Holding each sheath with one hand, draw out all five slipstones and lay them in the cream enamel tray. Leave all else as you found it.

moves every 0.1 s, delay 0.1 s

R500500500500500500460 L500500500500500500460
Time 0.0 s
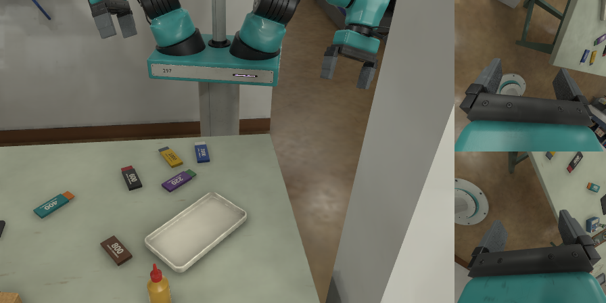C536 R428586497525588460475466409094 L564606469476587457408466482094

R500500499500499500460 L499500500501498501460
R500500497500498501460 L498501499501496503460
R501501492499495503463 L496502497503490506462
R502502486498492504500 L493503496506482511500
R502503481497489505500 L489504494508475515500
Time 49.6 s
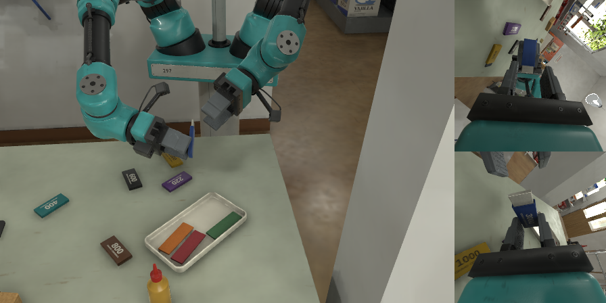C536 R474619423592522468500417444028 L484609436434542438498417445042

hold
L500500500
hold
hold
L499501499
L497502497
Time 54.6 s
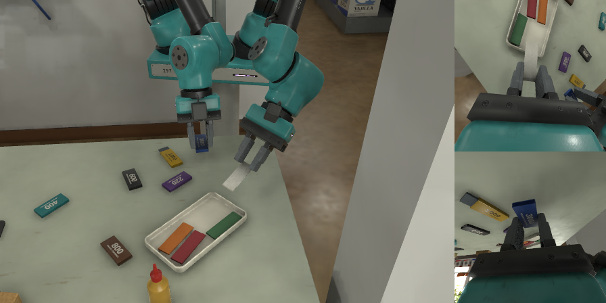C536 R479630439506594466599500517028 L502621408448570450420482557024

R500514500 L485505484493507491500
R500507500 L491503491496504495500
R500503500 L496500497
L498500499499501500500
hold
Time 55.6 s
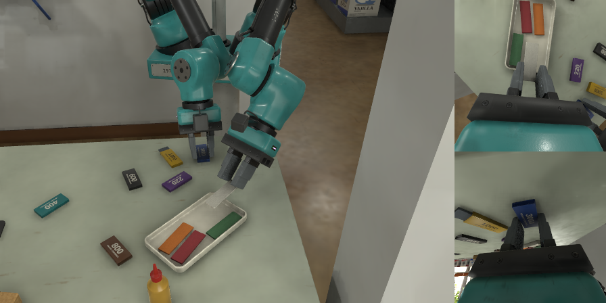C536 R479636439506594466598500518031 L495623400452570448426500568024

R500499500 L492510487497497503500
R500496500 L494513492498498502500
R500490500 L499512497
R500482500 L500509500
R500476500 L500506500499500500510
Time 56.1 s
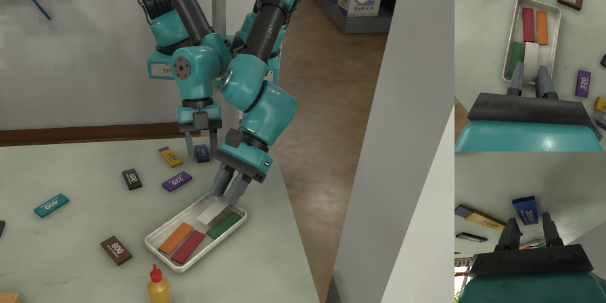C536 R479634439506594466598500518042 L492629395452567443424500565024

R500480500 L500502500499500500505
R500488500
R500494500
hold
hold
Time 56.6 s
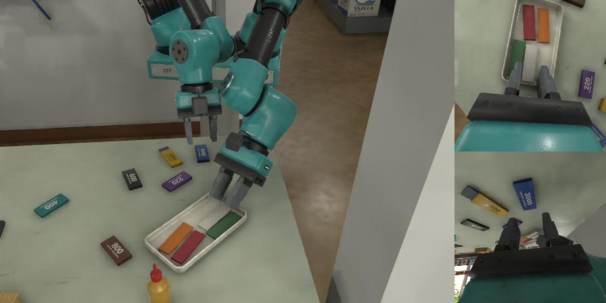C536 R479625439506594466598500518042 L492631395452566442424501565029

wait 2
R497500500500498500500 L500496500
R493500499500496500500 L501491501
R485501499501492500500 L502484502
R477502498501487501500 L502481502
R471502498500483500500 L501484502
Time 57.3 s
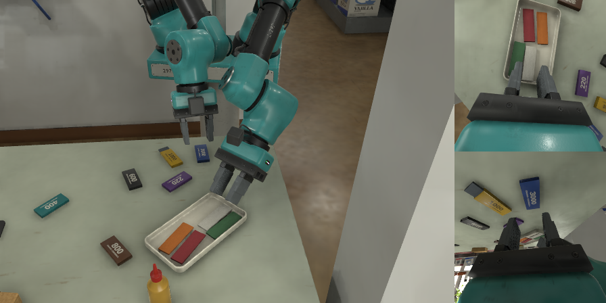C536 R476626439509594467597500524042 L493627396452566442424501565029

R470502499500482500500 L501491501
R475501499499485500500
R481500499499488499500
R490500500499493499500 L500500500
R495500500500497500500
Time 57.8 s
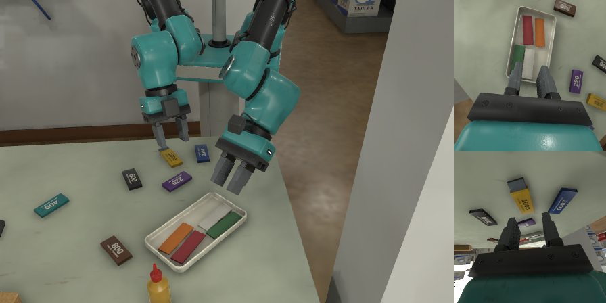C536 R462626438518594470586500551042 L493622396452566443424501565029

hold
hold
hold
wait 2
R501502499
R501505498
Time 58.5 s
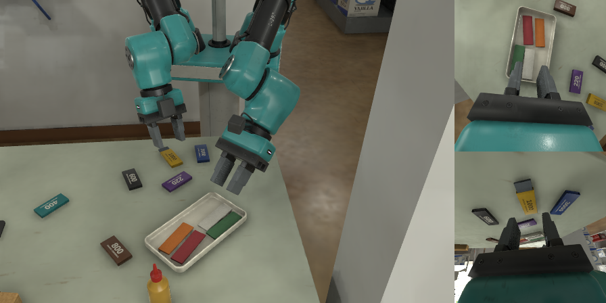C536 R461626438519594470585500553042 L493622396452566443424501565029

R502511497
R503515496500499500500
R503517495
R503517495
R502512497
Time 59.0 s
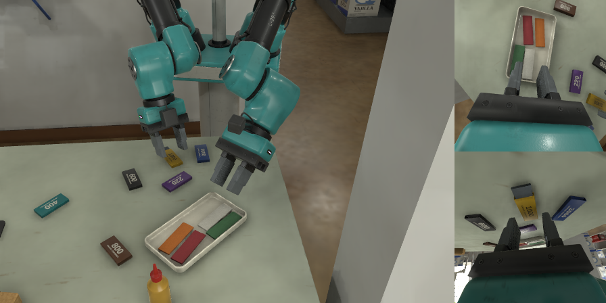C536 R462632437519594471584500554042 L493622396452566443424501565029

R502507498
R501503499
hold
hold
R499500500500499500460
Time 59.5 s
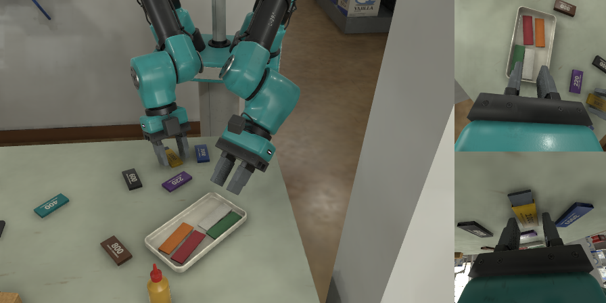C536 R463636435519594470584500554042 L493622396452566443424501565029

R499500500500499500460
R500500500500500500460
hold
hold
hold
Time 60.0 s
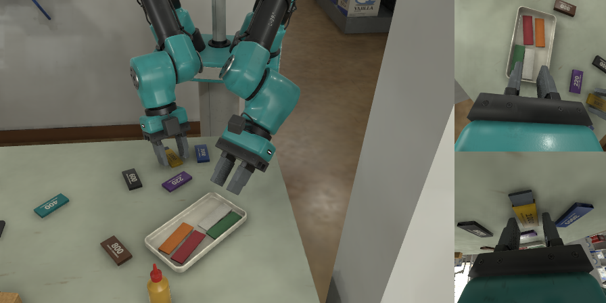C536 R463636435519594470584500554038 L493622396452566443424501565029

R500500500500500500467
hold
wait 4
R500495500 L499501502502499502513
R499488500 L497502506504498504500
R498481500500501499500 L493503512507495510500
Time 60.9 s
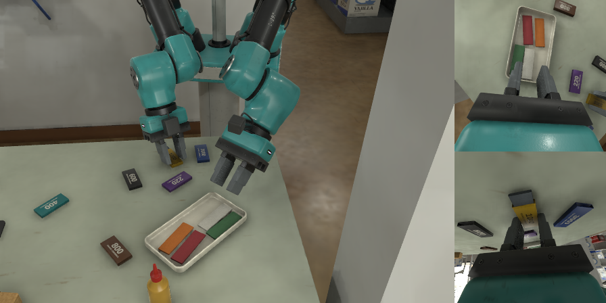C536 R463635436519594471584500554028 L493623396451566443423499564033

R494479501502504498500 L488504518511491515500
R484484502505510494500 L484504523515488519500
R474493503507516489500 L481502526517487522500
R466500504511522484500 L481501527518486524500
R465502505513526480500 L481499526518486524500
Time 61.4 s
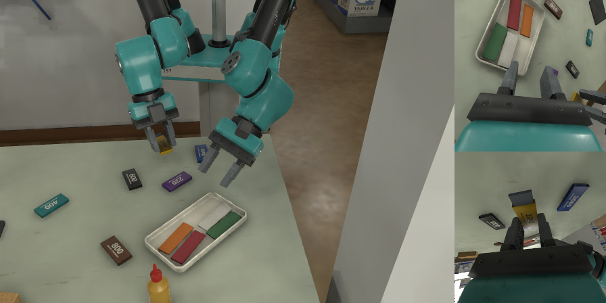C536 R456627436524593473590489541028 L486624407442563448419463546042

R469501502514529476500 L481496526518485524500
R477499499515528473500 L481494525519485523500
R488498494514526471500 L483491522519486523500
R496496489513525470500 L483490521519485523500
R506493482512522468500 L485488519519485523500
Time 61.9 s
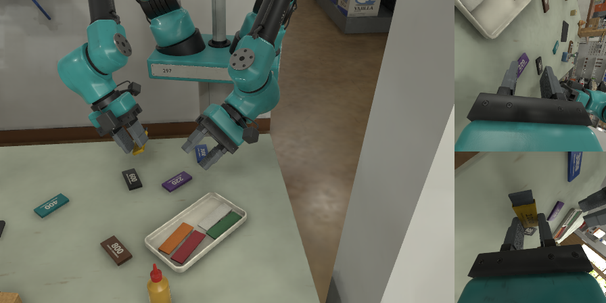C536 R443628437552582477582444487028 L476622420431552450437422506042

R513491477511520466500 L485486517518485523500
R520489472509517464500 L488486515518484523500
R524486469507515465500 L489484513518484522500
R523488472505511470500 L492485510516486520500
R519490478503507477500 L494488508513489517500
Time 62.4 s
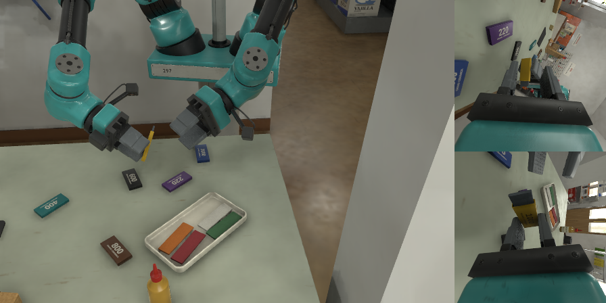C536 R450622424583545466526416452028 L469615429427540444479410463042

R512495487502504486500 L497492504509492511500
R506498494501502493500 L499495502505496506500
L499499501502498503500
L500500500
hold
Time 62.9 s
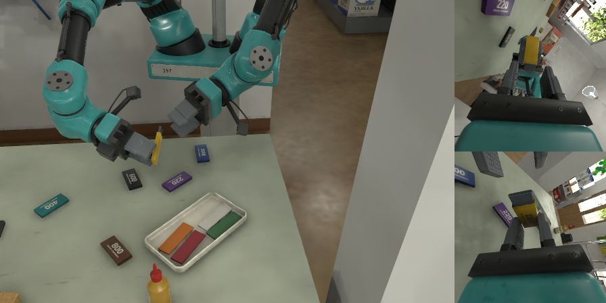C536 R456619417588525461501414448028 L467611431428535440502414448042

hold
hold
L499501499
L497502497
L494503494500501500500
L491504492
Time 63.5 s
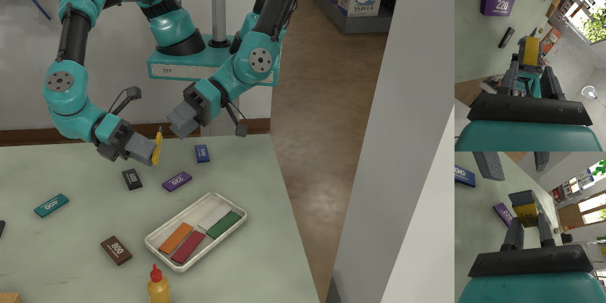C536 R456619418588526461502414448028 L466611430428535440502414448042

L491504492
L493503494
L496501496
L498500498
hold
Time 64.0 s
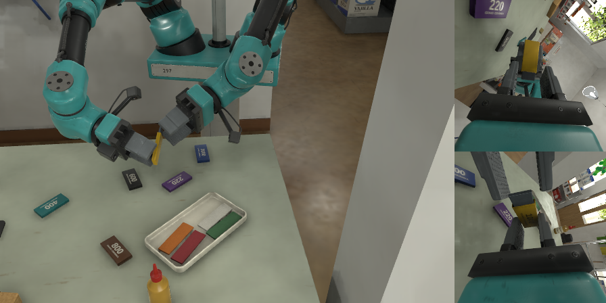C536 R456619418588526461502414448028 L462613427428535441501414448042

L500500500500500500460
L500500500500500500460
L500500500500500500462
hold
hold
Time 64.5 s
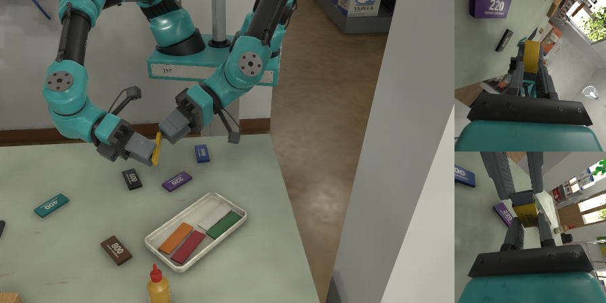C536 R456619418588526461502414448028 L462613427428535441501414448024

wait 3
L501498503
L502494509
L503488520
L505482529
L505479533
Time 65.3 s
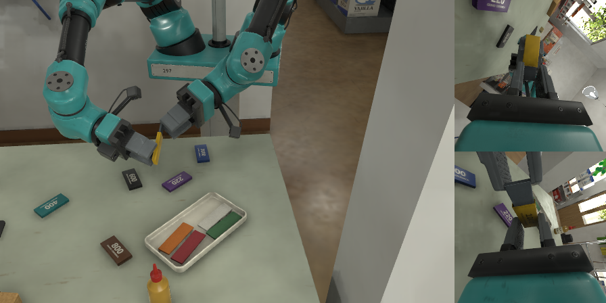C536 R456619418589525461502414448028 L463610431428535440501414448024

L506480532
R501501501499499501500 L506486523
R502502504499498504500 L509491512499501498500
R505506509498495511500 L519494501495503495500
R508509515496492519500 L533494494492504491500
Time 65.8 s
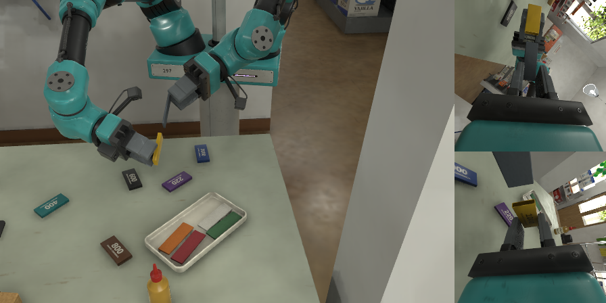C536 R456620418588527462504414449028 L466602444428535440500414449024

R509512521493488527500 L548495490488507486500
R506513524491484532500 L557495488485509482500
R503513523489481534500 L562499485483512477500
R500511521487480534500 L561503482482515472500
R499508517486479533500 L554509478482517469500
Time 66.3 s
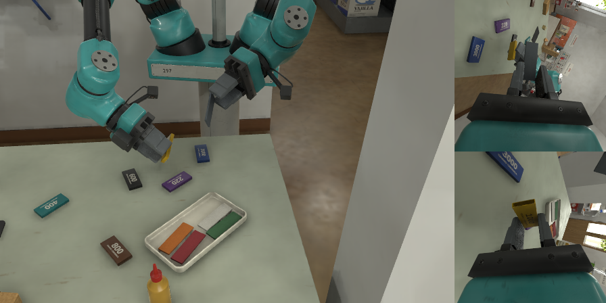C536 R459626429573563475556423469028 L492599439430541442469409473024

R499505513486477532500 L543513475482518468500
R500502509485475531500 L529517472483520468500
R502500506484474529500 L514521468484521468500
R505498503485474526500 L497524465485522468500
R507497501486475523500 L482526463486523469500
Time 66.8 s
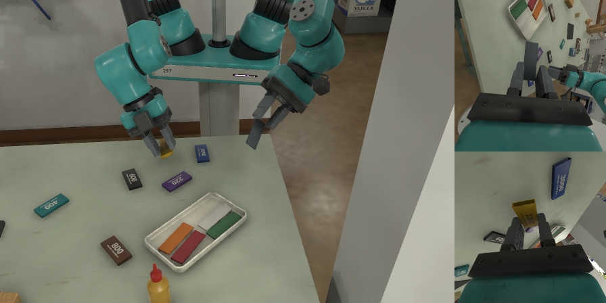C536 R459628435538590478592466519028 L513607425440562449422441520024

R508499500488479518500 L466527464486524471500
R508503500492484513500 L456527468487523475500
R505510500496491507500 L456523476489518480500
R503516500498496503500 L463518484492513486500
R501517500 L475511491495508492500
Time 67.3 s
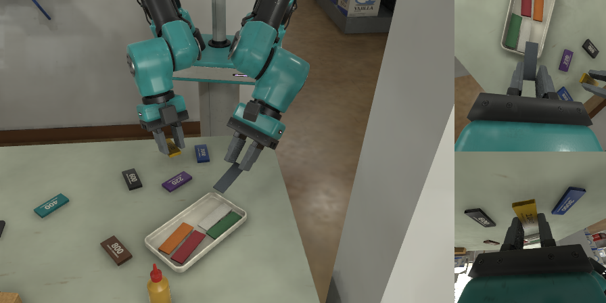C536 R463630436519594471585499553028 L497620408455577454422491561024

R500515500 L486506496498504496500
R500509501 L495502498499502498500
R500505500
R500501500
hold
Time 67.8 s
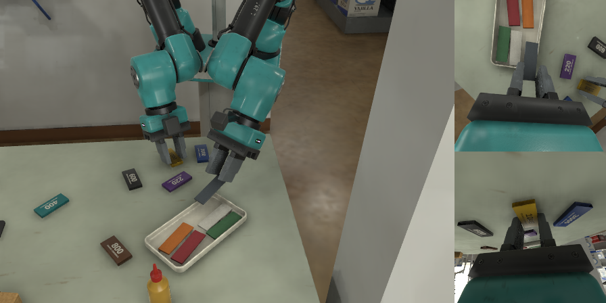C536 R463636436519594470584500554028 L490623405458579454427500568024

hold
hold
R500500500500500500514 L496501495499500501500
L493503490499501502500
L490507486499502502500
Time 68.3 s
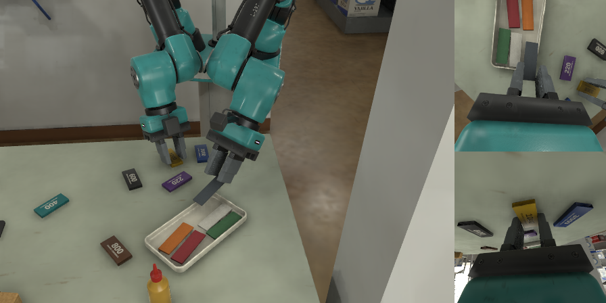C536 R463636436519594470584500554032 L489624404457578454427500568024

R500499500 L490509486498501502500
R500496500 L494512491
R500490500 L498512497
R500482500 L500510500
R500476500 L500506500500501500510
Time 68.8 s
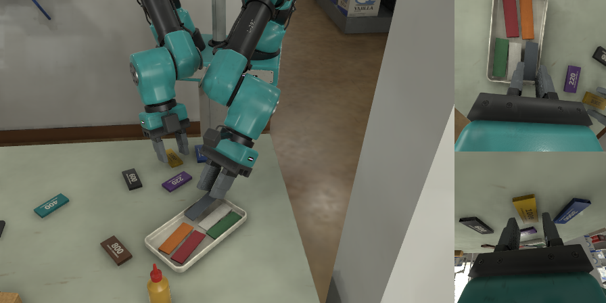C536 R463633436519594470584500554042 L486629399455576453428500569024

R500480500 L500503500500501500505
R500487500 L500501500500500500500
R500495500
hold
R500500499
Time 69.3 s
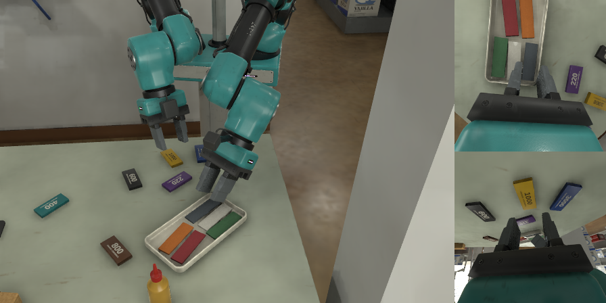C536 R463625436519594470584500554042 L486630399455576453428500569029

hold
R500500500
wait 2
R500498502500500500514 L501496501
R499495504 L501491501
R499490509500499500500 L502485503
R498485514 L503480505
